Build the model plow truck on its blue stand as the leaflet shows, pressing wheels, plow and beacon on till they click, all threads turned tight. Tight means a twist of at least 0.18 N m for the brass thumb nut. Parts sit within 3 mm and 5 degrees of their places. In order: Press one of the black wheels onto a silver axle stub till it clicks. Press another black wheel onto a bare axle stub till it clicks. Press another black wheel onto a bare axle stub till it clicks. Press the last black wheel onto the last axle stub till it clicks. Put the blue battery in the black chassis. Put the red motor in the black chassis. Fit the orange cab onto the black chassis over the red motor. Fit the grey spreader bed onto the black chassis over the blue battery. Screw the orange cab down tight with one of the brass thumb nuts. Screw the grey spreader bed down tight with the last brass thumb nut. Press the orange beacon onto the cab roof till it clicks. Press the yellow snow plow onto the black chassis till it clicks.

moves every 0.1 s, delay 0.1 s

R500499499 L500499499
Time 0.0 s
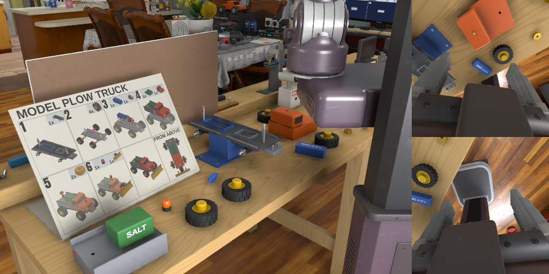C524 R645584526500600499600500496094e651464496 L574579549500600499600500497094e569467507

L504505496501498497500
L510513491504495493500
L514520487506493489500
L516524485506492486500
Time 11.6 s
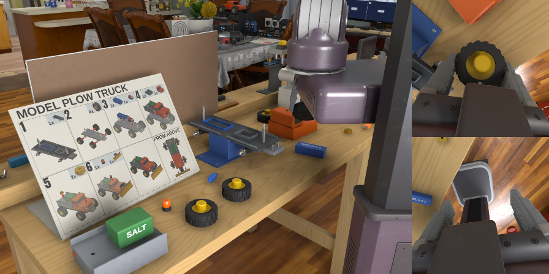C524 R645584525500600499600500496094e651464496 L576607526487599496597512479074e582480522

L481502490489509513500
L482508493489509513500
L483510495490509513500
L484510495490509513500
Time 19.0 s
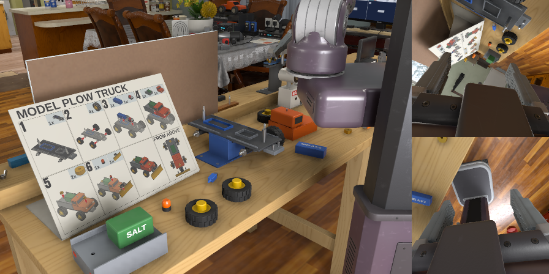C524 R645584526500600499600500496094e651464496 L560565520432566467566534433091e585467508

hold
L499499498
hold
hold
hold
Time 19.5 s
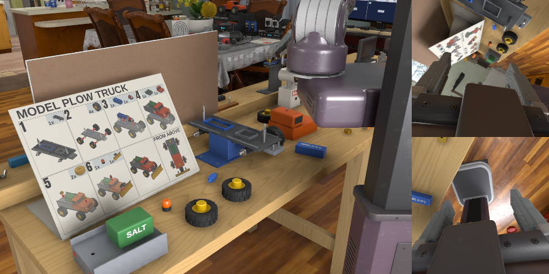C524 R645584526500600499600500496094e651464496 L559565520432566467566534433091e585467508

L500500500
L499505506502501498500
L497514516506501495500
L495523527510502491500
L494531539513503488500
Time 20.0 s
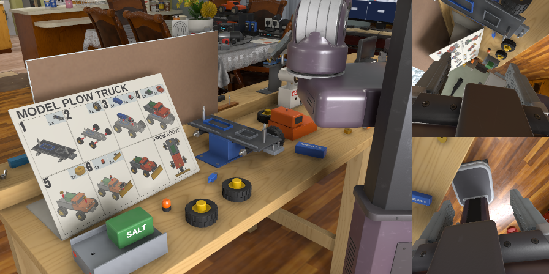C524 R645584526500600499600500496094e651464496 L558571527437573474567534434091e583469511

L493537549516503485500
L493541555519504482500
L494541560521506479500
L495539561522507476500
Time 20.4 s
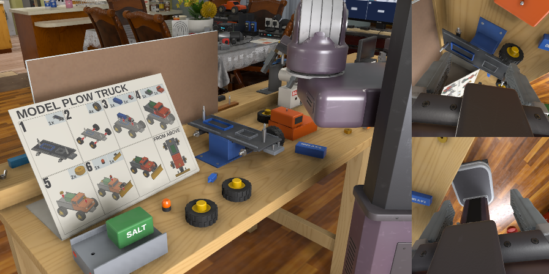C524 R645584526500600499600500496094e651464496 L556587547454589494572533439091e577473518

L496534558523507474500
L498528552522507473500
L500521543520507473500
L501513534519508473500
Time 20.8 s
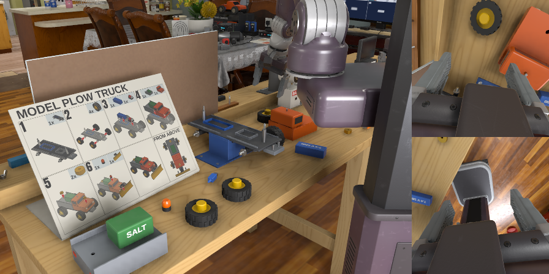C524 R645584526500600499600500496094e651464496 L554602571491596526577523440091e563482527

Re499498505 L501504525518507474500
L500497517516506476500
L501497507513506478500
L502496501510505481500
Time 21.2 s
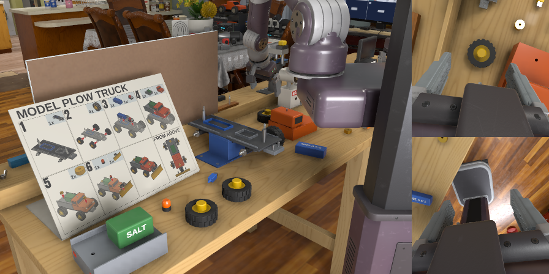C524 R645584526500600499600500496094e651464496 L555604581533582548577507436091e543492530

L502493497508504485500
L501494496505502490500
L501496498503501495500
hold
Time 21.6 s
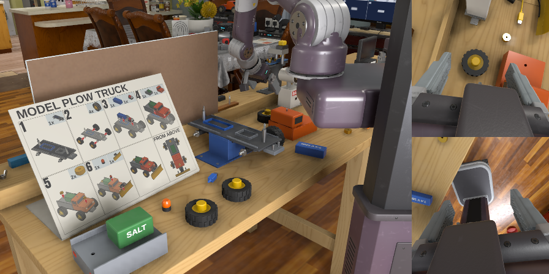C524 R645584526500600499600500496094e651464496 L555602581547571553575500433091e536495529

L501499499500500499500
hold
hold
hold
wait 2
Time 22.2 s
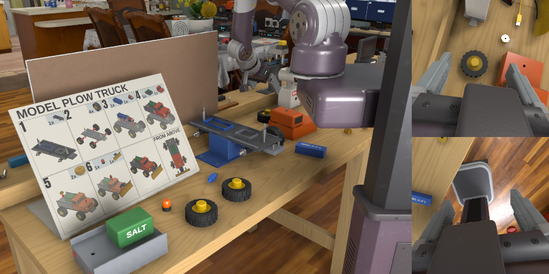C524 R645584526500600499600500496094e651464496 L555602581547571553575500433091e536495529

L502499500
hold
L501499499
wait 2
L501504500499503502500
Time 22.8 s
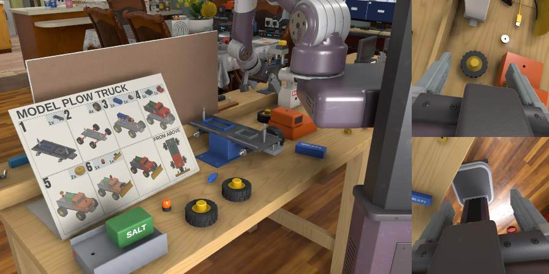C524 R645584526500600499600500496094e651464496 L555602581547571553575500433091e536496529

L501510501497507505500
L501514502496510506500
L501516503496512507500
L501517503495513507500
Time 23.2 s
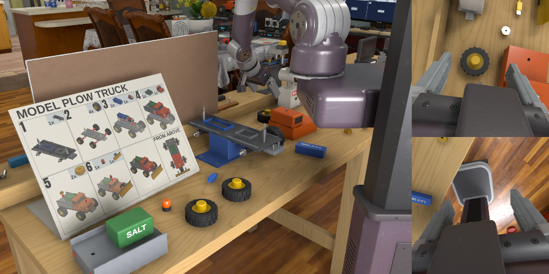C524 R645584526500600499600500496094e651464496 L556608582548577542564502423091e537500532

L500518502495514507500
L500515502496512506500
L500512501497509504500
L500507500498506502500
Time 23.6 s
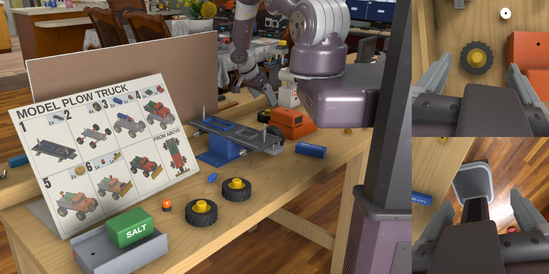C524 R645584526500600499600500496094e651464496 L556616583548583527549500413091e539507535

hold
hold
hold
hold
L504512502
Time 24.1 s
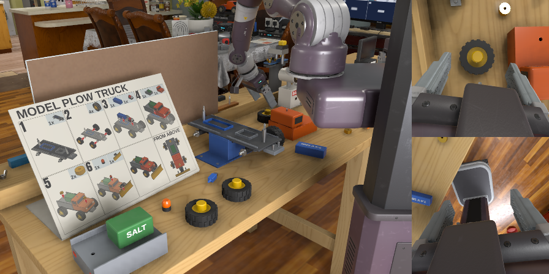C524 R645584526500600499600500496094e651464496 L556616583548584526547500412091e539508535

L507524506
L508526506
L508524504
L508522503
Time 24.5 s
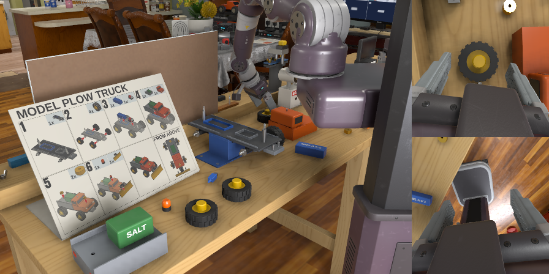C524 R645584526500600499600500496094e651464496 L558624585548584525547500412091e540516538

L508519503
L505511501
hold
L500499499
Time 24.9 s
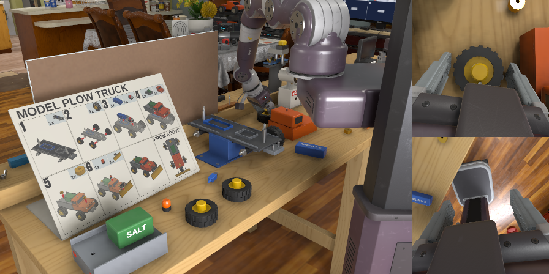C524 R645584526500600499600500496094e651464496 L561633587548584525547500412091e542524539

L500499499
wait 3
L500499500
hold
hold
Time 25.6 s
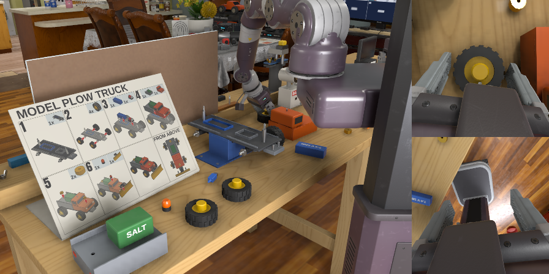C524 R645584526500600499600500496094e651464496 L560633587548584526547500412091e542524539

hold
L501498499500500500460
L501498499500500500460
L501499499500500500460
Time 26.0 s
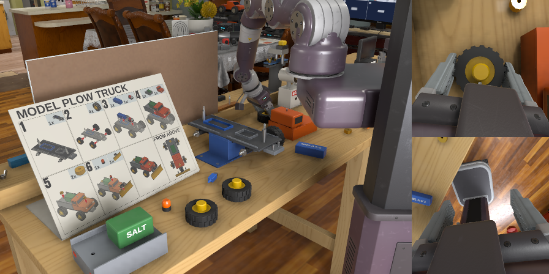C524 R645584526500600499600500496094e651464496 L561633587548584526547500412075e542524539

L500499499500500500490
L500494499500498500490
L500485499499496500490
L500483499498493500500
L499489499496489500500
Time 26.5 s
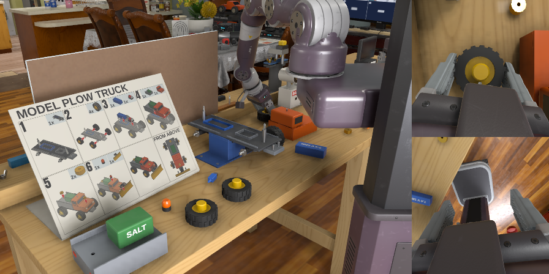C524 R645584526500600499600500496094e651464496 L560629587547584527551499414075e542519539

L499494499494485500500
L499495498492484500500
L497495498493483500500
L497496497494482500500
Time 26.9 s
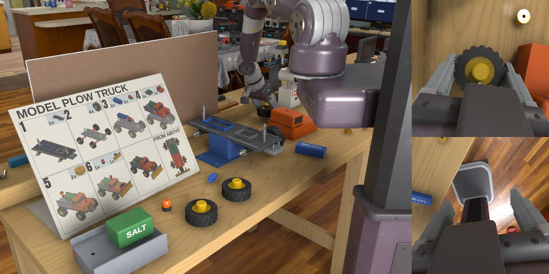C524 R645584526500600499600500496094e651464496 L560627587542586528567492426075e544516539

L497496497494483500500
L496496496493483500500
L496497496494482500500
L496497497495482500500
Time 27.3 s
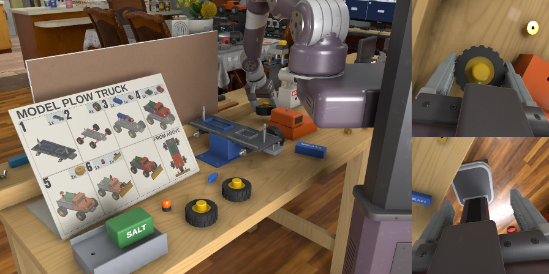C524 R645584526500600499600500496094e651464496 L558626586534589530584486448075e545512538

L496497496495482500500
L496497496495482500500
L496497496495482500500
L496497496495482500500
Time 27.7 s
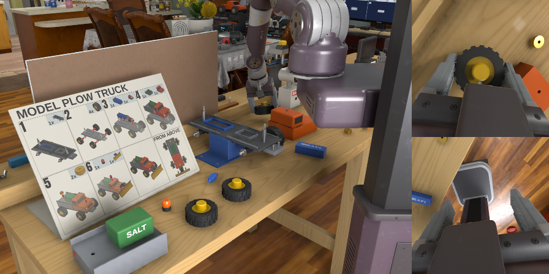C524 R645584526500600499600500496094e651464496 L556625585525592531595482475075e547509538

L496497497496482500500
L496498496497482500500
L496498495497482500500
L495498495497482500500
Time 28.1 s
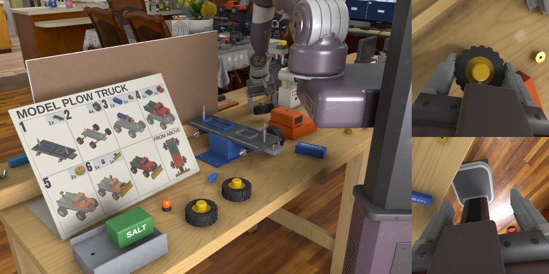C524 R645584526500600499600500496094e651464496 L553624584516594530598481507075e550506538

L495498496497482500500
L496498496497481501500
L496497495498481501500
L496497495499482500500
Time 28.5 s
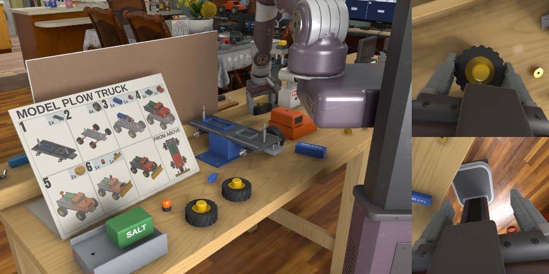C524 R645584526500600499600500496094e651464496 L551624582506595529592483536075e552504537

L495498495499482500500
L495499495499481501500
L495498495499481501500
L496498495500482501500
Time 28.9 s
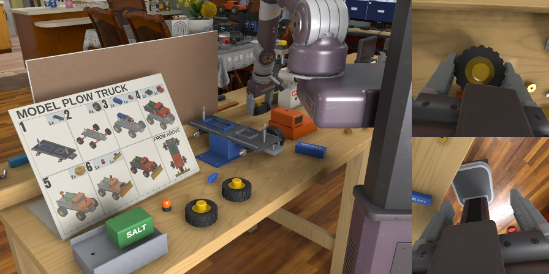C524 R645584526500600499600500496094e651464496 L549623581499596528580484558075e553504537

L496498495501482501500
L495498495502481501500
L495498495503481501500
Re500500502 L495497496503482501500e507506486
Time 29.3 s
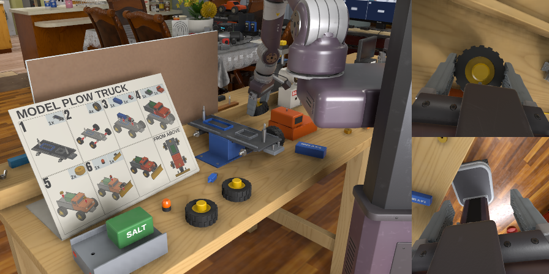C524 R645584526500600499600500496094e651464496 L547623580490596527560485578075e556504536

Re500500503 L496497496504482501500e507507485
Re500500503 L496499494504482501500e506506488
L495499495504482501500
L495498495505482501500
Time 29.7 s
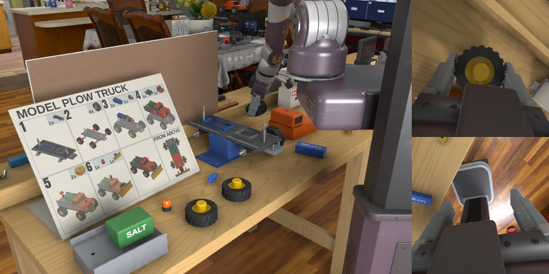C524 R645584526500600499600500496094e651463497 L544622578480594528536480591075e558506530

L496498496505482501500
L496498496505482501500
L495498495505482500500
L495498495506482500500
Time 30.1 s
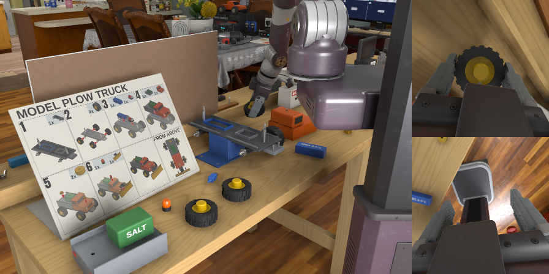C524 R645584526500600499600500496094e650463497 L542622577471592528510474596075e561508527

L495498496506482501500
L496498496506482501500
L496497496506482500500
L495498495506483500500
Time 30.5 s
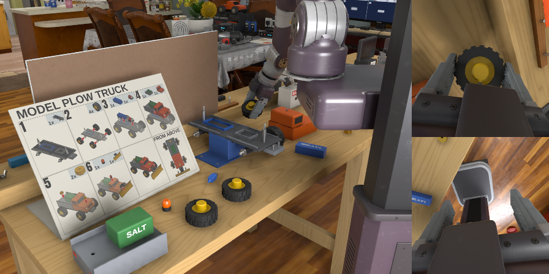C524 R645584526500600499600500496094e650463497 L540621575462589526480464591075e563510525

L496498496505487501500
L499499498502494501500
hold
L500499499500500500500
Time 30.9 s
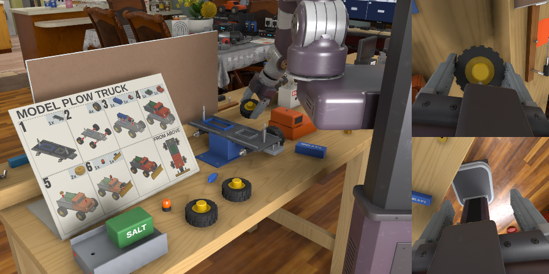C524 R645584526500600499600500496094e650463497 L538621574457587525467460585075e563511524

hold
L499499498502496500500
L497498496504488500500
L496498495506484500500
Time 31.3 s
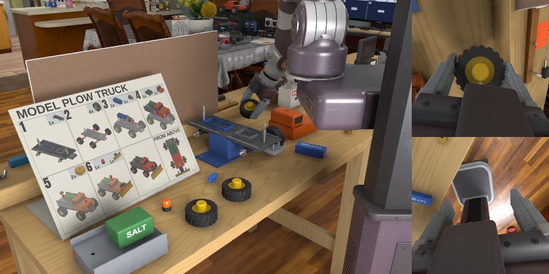C524 R645584526500600499600500496094e650463497 L538621574456587524462458582075e564512524

L496498496507483501500
L496498496508483501500
L496498495508483501500
L496498495508483501500
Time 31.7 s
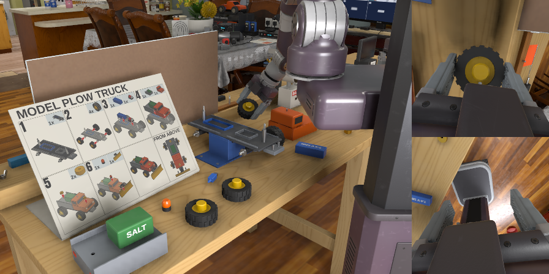C524 R645584526500600499600500496094e650463497 L536621572450584521443449565075e565513523

L496498495507483501500
L495498496508483501500
L495498496508483501500
L496498495508483501500
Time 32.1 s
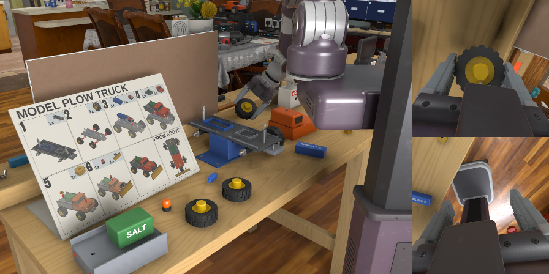C524 R645584526500600499600500496094e650463497 L534620571443581516429442541075e566516523

L496498495508483502500
L496498495509483502500
L496498495509484502500
L496498496509484502500
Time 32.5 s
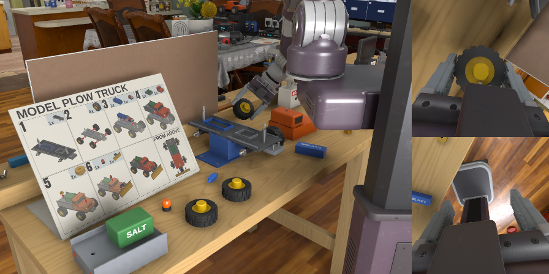C524 R645584526500600499600500496094e650463497 L532620569437577510423437510075e567519523

L496498495509484502500
L497498495509484502500
L497499495509484502500
L496499495509483502500
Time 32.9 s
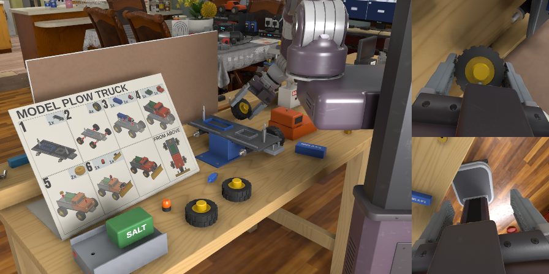C524 R645584526500600499600500496094e650463497 L530620567434575505426435485075e567520523

L496498495509483502500
L496498495509484502500
L496498496509485503500
L497499495509484503500
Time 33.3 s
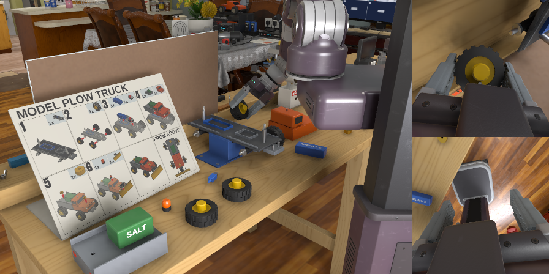C524 R645584526500600499600500496094e650463497 L528619566431572498435437458075e567523524

Re501500501 L497499495509484503500e500510500
L497499494509484503500
L497498495509484504500
L496498495509484504500
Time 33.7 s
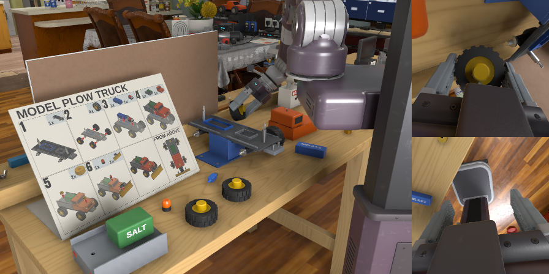C524 R645584526500600499600500496094e650463497 L527619564429569489454442433075e566527524

L496499495509484504500
L497499495509484504500
L497499494509484504500
L497499495509484504500
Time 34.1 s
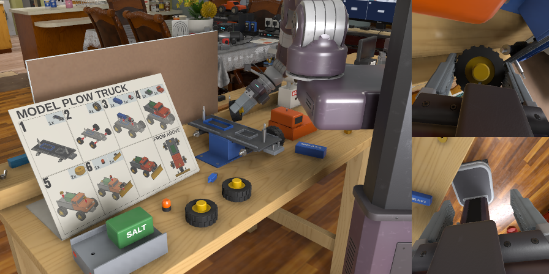C524 R645584526500600499600500496094e650463497 L525619562428567481476451416075e566530525

L497500494508484504500
L497499495508484505500
L497499495508484505500
L497500494508484506500
